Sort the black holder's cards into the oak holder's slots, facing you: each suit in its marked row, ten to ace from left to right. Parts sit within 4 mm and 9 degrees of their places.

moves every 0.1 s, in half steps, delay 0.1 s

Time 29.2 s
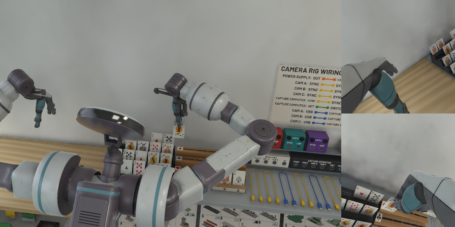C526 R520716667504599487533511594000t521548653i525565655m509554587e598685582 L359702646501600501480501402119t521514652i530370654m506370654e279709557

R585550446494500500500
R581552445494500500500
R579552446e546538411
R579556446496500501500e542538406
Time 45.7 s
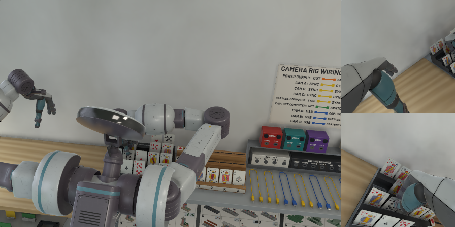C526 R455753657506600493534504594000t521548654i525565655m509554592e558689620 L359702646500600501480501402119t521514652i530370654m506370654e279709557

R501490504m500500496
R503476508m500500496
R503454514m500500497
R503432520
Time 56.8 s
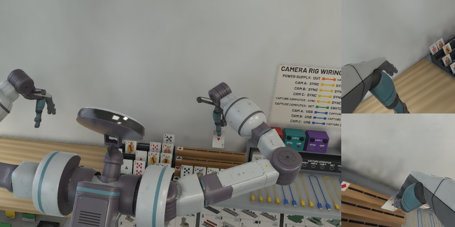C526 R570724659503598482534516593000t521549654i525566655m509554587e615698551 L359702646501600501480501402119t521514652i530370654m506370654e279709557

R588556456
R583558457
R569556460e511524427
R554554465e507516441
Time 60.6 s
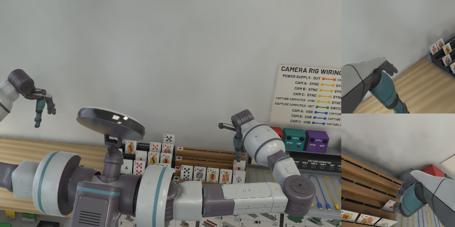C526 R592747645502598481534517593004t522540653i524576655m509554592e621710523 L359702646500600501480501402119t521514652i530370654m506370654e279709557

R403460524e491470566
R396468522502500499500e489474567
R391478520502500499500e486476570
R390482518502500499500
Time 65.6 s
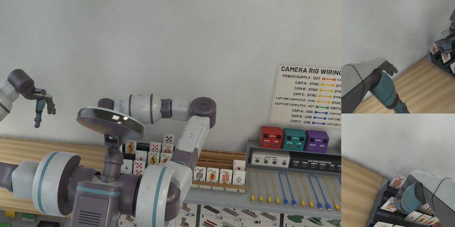C526 R440741663505600493534505594000t521548653i525565655m509554587e542679624 L359702646500600501480501402119t521514652i530370654m506370654e279709557

R551446513
R576456506
R597466501498500501500
R608476495496500499500e592498448
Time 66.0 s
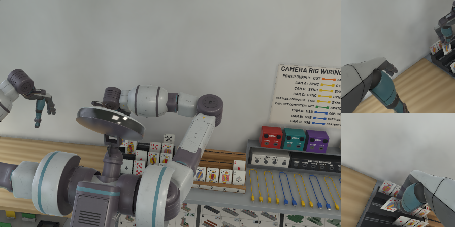C526 R449729666505600493534505594000t521548653i525565655m509554586e551675619 L359702646501600501480501402119t521514652i530370654m506370654e279709557

R612482494e594500441
R611488492496500499500
R611494490
R611498490496500501500
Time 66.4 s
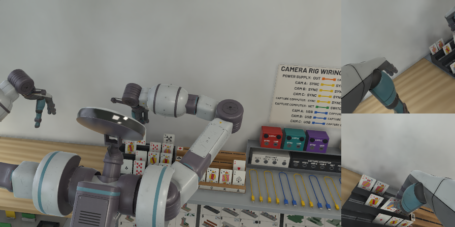C526 R472725665505599491534507594000t521548653i525565655m509554586e571676607 L359702646501600501480501402119t521514652i530370654m506370654e279709557

R612500488496500501500
R612502488496500499500e577522428
R611506486496502499500e570520426
R609508486494502500500e567524425
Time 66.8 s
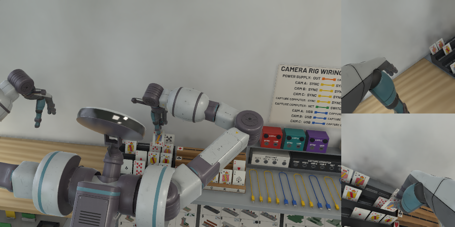C526 R496725662504599489534509594000t521548653i525565655m509554586e588681593 L359702646501600501480501402119t521514652i530370654m506370654e279709557

R611508486e564528421
R611510486496500499500e560530421
R611512484496500499500e555532420
R611514484496500499500e551534420
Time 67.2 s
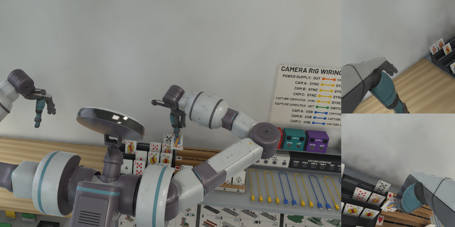C526 R519727659504599486534512593000t521548653i525565655m509554586e602687576 L359702646501600501480501402119t521514652i530370654m506370654e279709557

R609516485496500499500e547532419
R608518483496500501500e542530416
R608520483496500501500
R609522480
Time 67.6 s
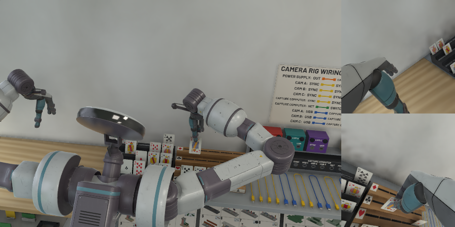C526 R542730656503598483534515593000t521548653i525565655m509554586e612694559 L359702646501600501480501402119t521514652i530370654m506370654e279709557

R607526481497500499500
R603530480
R595532481e519526430
R580534480e513520439
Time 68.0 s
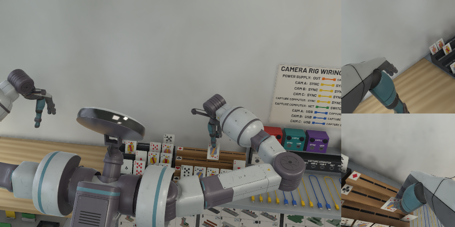C526 R564736652503598481534517593000t521548653i525565655m509554586e618701543 L359702646501600501480501402119t521514652i530370654m506370654e279709557

R563536481e510518448
R539538483
R519536487
R505528490
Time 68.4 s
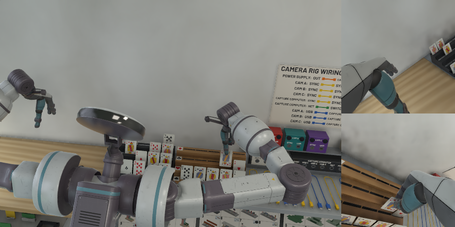C526 R578743648503598481534517592000t521548653i525565655m509554586e620705532 L359702646501600501480501402119t521514652i530370654m506370654e279709557

R500518494
hold
hold
R500500500
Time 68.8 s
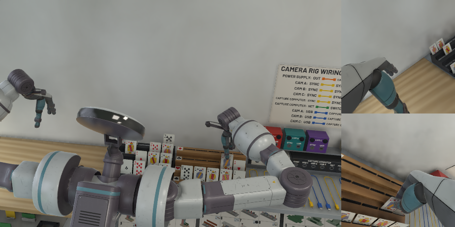C526 R579747646504598481534517593000t521548653i525565655m509554586e620707530 L359702646501600501480501402119t521514652i530370654m506370654e279709557

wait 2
R500502500
R498506501502500499500
R499512498
R499514496
R500518494
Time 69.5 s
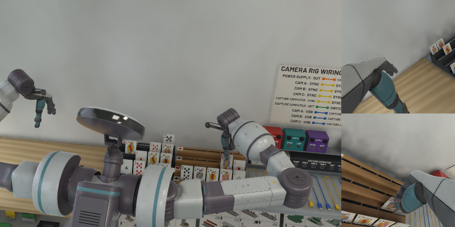C526 R579749646504598482534516593000t521548653i525565655m509554586e621707529 L359702646500600501480501402119t521514652i530370654m506370654e279709557

R498520494
R498522494
R498518494
R501512496
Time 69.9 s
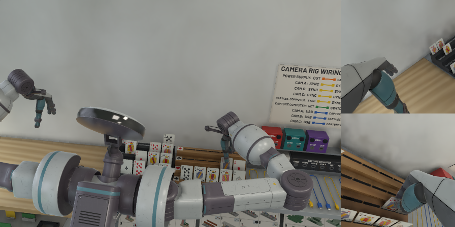C526 R578753645504598482534516593000t521548653i525565655m509554586e621708528 L359702646500600501480501402119t521514652i530370654m506370654e279709557

hold
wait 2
Rt501502500i500498500
R500502500t500499500i500501500
hold
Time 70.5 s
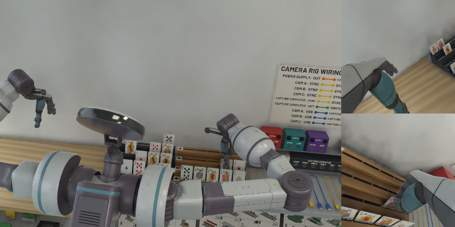C526 R578754644504598482534516593000t521548653i525565655m509554586e621709527 L359702646500600501480501402119t521514652i530370654m506370654e279709557

hold
Rt500500499i499504500
Ri499505501
R500498500t501496500i499511501
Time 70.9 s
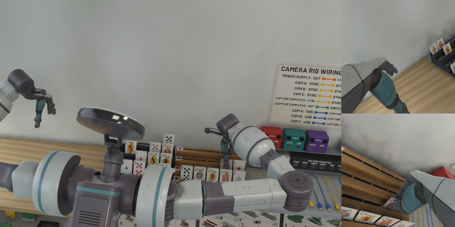C526 R578754644504598482534516593000t521545654i526563655m509554586e621709527 L359702646500600501480501402119t521514652i530370654m506370654e279709557

R501494502t501493500i498517500m500500503
R499484504t500494500i498513499m500500505
R499474509t500499500i499504500m500500505
R486462515t500502500
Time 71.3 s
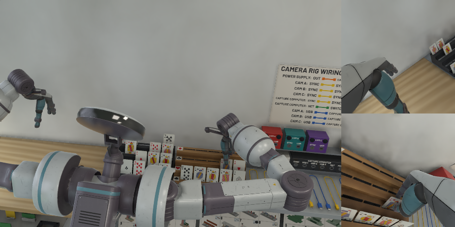C526 R578753645504598482534516593006t521539653i524577655m509554589e621709528 L359702646500600501480501402119t521514652i530370654m506370654e279709557

R468454523
R439450531m500500501e489468561
R418448538502500499500i500499500e485464575
R403452539504500499500e481464580
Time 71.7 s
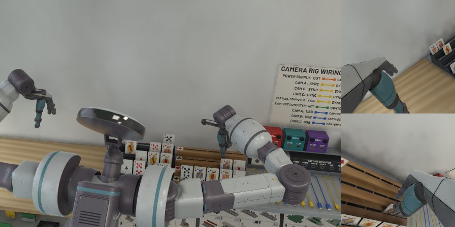C526 R572744649504598482534516593003t521541653i524576655m509554592e620705536 L359702646500600501480501402119t521514652i530370654m506370654e279709557

R398460536506500498500e476468584
R396466535506500498500e473468583
R394468536506500500500e467466585
R391474534506500500500e465468584
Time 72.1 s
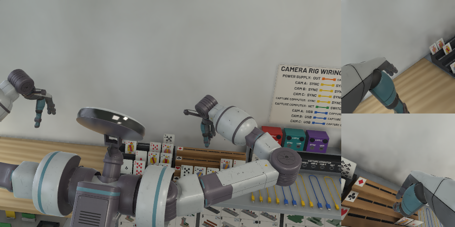C526 R551735657505599485534512593003t521541653i524575655m509554593e615698553 L359702646500600501480501402119t521514652i530370654m506370654e279709558

R389480533508500499500e457468586
R388488531508498499500
R387494529506498500500
R394508523504500501500
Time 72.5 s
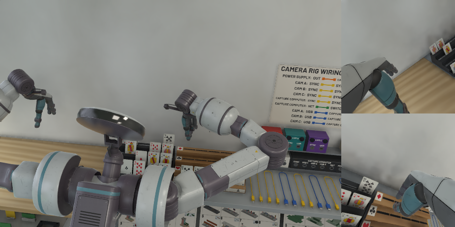C526 R528731664505599491534507594003t521541653i524575655m509554593e606691571 L359702646500600501480501402119t521514652i530370654m506370654e279709558

R402522516e449488574
R424536507502500499500e462498555
R451544498e476508535
R475548489e492514515
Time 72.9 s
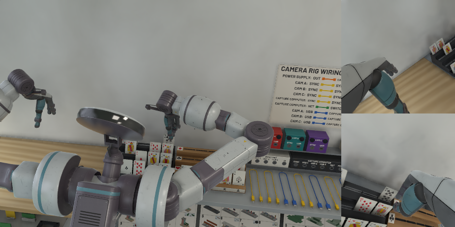C526 R508735668506600493534505594003t521541653i524575655m509554593e596689587 L359702646500600501480501402119t521514652i530370654m506370654e279709558

R491546486
R498536488
R500522494
hold
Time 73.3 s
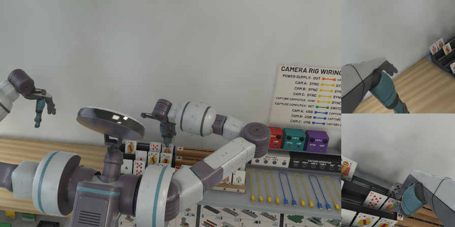C526 R504744665506600493534505594003t521541653i524575655m509554593e595692589 L359702646500600501480501402119t521514652i530370654m506370654e279709557

hold
R500500500
hold
Rt500502500i500497500
R501504497t500505500i501494500
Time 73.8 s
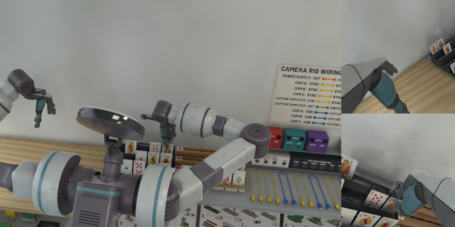C526 R504745665505600493534505594003t521541653i524575655m509554593e595693589 L359702646500600501480501402119t521514652i530370654m506370654e279709557

R501508496i501494500
R500508494t500505500i501493500
R499506496t500504500i501495500
Rt500504500
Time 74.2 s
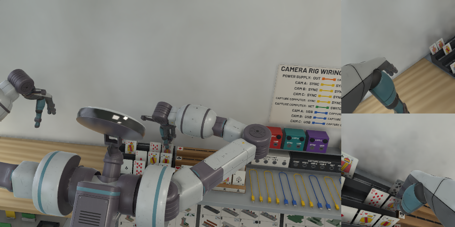C526 R504746664505600493534505594000t522547653i525568656m509554593e596693589 L359702646500600501480501402119t521514652i530370654m506370654e279709557

Rt500501500i500497499
Rt500502499i500495499m500500498
R500498500m500500497
R501490502t501504499i501495499m500500496
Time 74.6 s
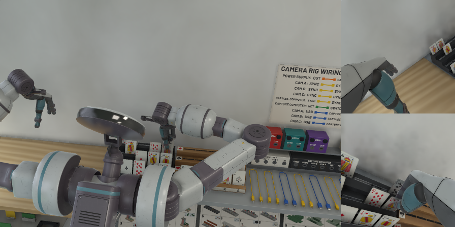C526 R504746664505600493534505594000t521548653i525565655m509554592e596693589 L359702646500600501480501402119t521514652i530370654m506370654e279709557

R500480506m500500496
R502460512
R502444518
R503436520
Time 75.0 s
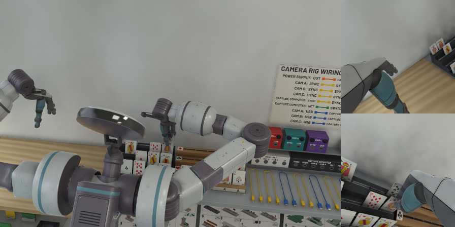C526 R505741666505600493534505594000t521548653i525565655m509554587e595692589 L359702646500600501480501402119t521514652i530370654m506370654e279709557

R504440518
R515454512
R528468503498500501500e510484480
R552480493
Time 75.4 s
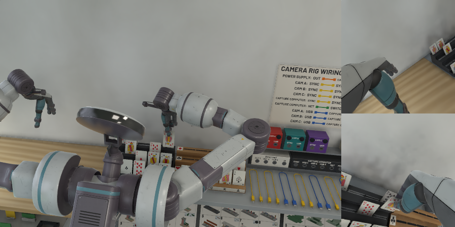C526 R506730669505600493534505594000t521548653i525565655m509554587e594687589 L359702646501600501480501402119t521514652i530370654m506370654e279709557

R575488483496500501500
R591500476494500502500
R600508473492502501500
R602514470492502501500e548522423
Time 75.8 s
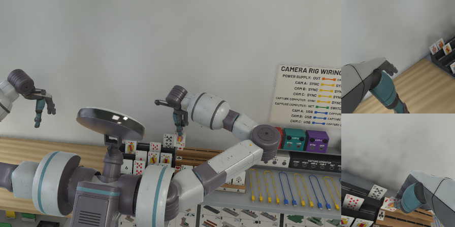C526 R522728665504599490534508594000t521548653i525565655m509554587e601688578 L359702646501600501480501402119t521514652i530370654m506370654e279709557

R601520468492500501500e545522420
R598524465492500501500
R597530463492500501500
R592534465494500500500
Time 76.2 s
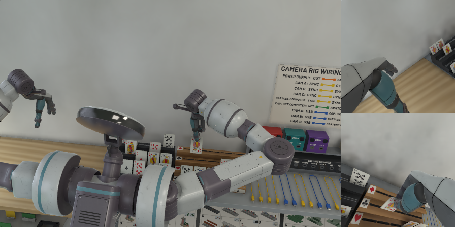C526 R543732658504599484534514593000t521548653i525565655m509554587e611694562 L359702646501600501480501402119t521514652i530370654m506370654e279709557

R584536468496500499500
R570538470496500501500
R554540471
R531540479e511516458
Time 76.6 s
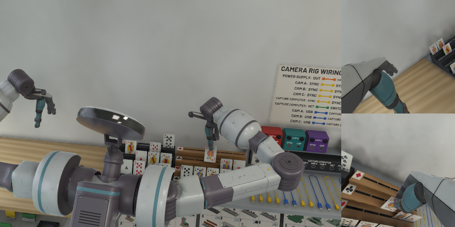C526 R560740651503598481534517592000t521548653i525565655m509554587e617701547 L359702646501600501480501402119t521514652i530370654m506370654e279709557

R514536485e506510475
R503526491e504508486
R498518494e502504493
hold
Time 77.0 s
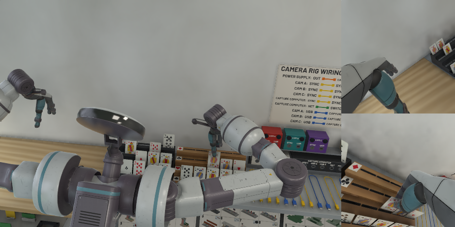C526 R563746649503598481534517592000t521548653i525565655m509554587e619704540 L359702646501600501480501402119t521514652i530370654m506370654e279709557

hold
hold
R500506500
R499512498501498497500
R501514496
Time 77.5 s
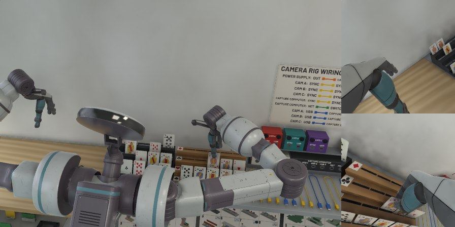C526 R563748648503598481534517592000t521548653i525565655m509554587e619704540 L359702646500600501480501402119t521514652i530370654m506370654e279709557

R501514496
R499518496
R498520494
R498520494
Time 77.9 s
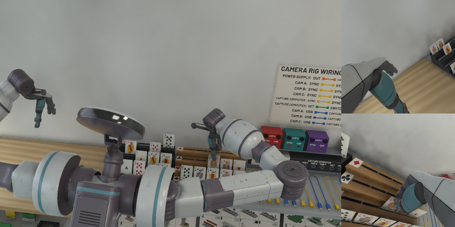C526 R563751647504598481534516593000t521548653i525565655m509554587e619706539 L359702646500600501480501402119t521514652i530370654m506370654e279709557

R500518494
R501512496
hold
hold
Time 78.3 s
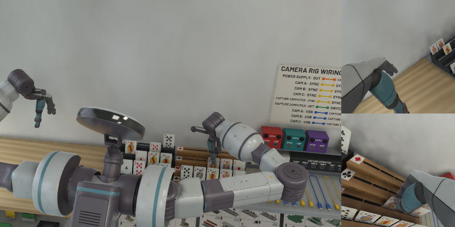C526 R563754646504598481533516593000t521548653i525565655m509554587e619707538 L359702646501600501480501402119t521514652i530370654m506370654e279709557

hold
R500502500t500502499i500498499
Rt501500500i500501500
Rt500499500
hold
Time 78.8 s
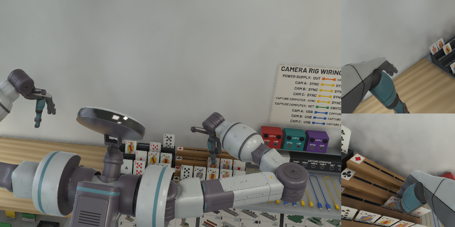C526 R563755646504598481534516593000t521547653i525566655m509554587e619707538 L359702646500600501480501402119t521514652i530370654m506370654e279709557

Rt500499500i500501500
Rt500498500
R500498500t500495500i499505500
R500494500t500494500i499508500m500500503
R501486504t500496500m500500504
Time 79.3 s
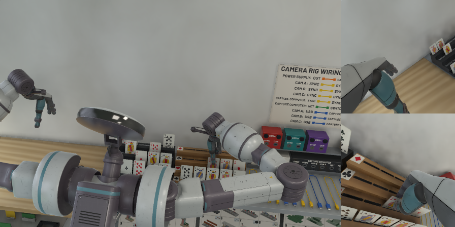C526 R563754646504598481534516593000t521543653i525569655m509554587e619707538 L359702646500600501480501402119t521514652i530370654m506370654e279709557

R499474509t500499500m500500504
R485462513m500500503
R467454520
R440450522e484468558
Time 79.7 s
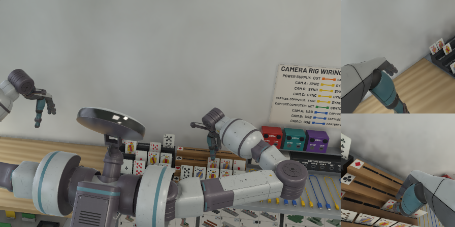C526 R561748648504598481534516593003t521541653i524574655m509554592e619705540 L359702646500600501480501402119t521514652i530370654m506370654e279709557

R418448526502500499500e477460571
R401452525504500499500e472458579
R394460523506500498500
R391468522506500500500
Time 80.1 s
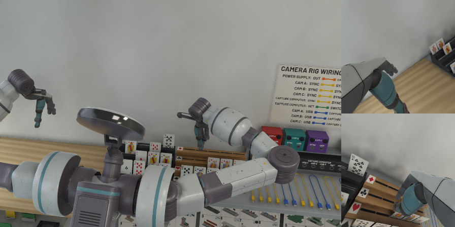C526 R543738653505598483534514593002t521541653i524574655m509554592e614698554 L359702646500600501480501402119t521514652i530370654m506370654e279709558

R391474520506500500500
R389482516506500500500e452464584
R387488515508500499500
R386496511508500499500
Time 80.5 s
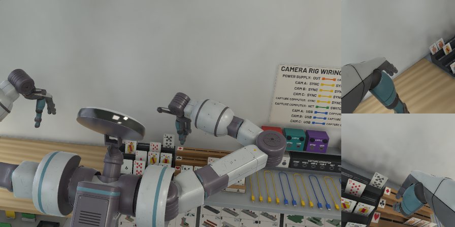C526 R520733657505599488534510594002t521541653i524574655m509554592e606691572 L359702646500600501480501402119t521514652i530370654m506370654e279709557

R386510507506500500500
R394526504504500501500e441486577
R404540498504500501500
R425552489
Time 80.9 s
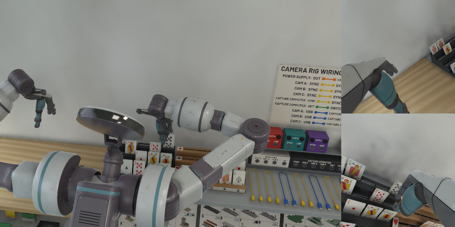C526 R497737659505600492534506594002t521541653i524574655m509554593e593687589 L359702646500600501480501402119t521514652i530370654m506370654e279709557

R449558486
R473556484
R489548485
R497534491
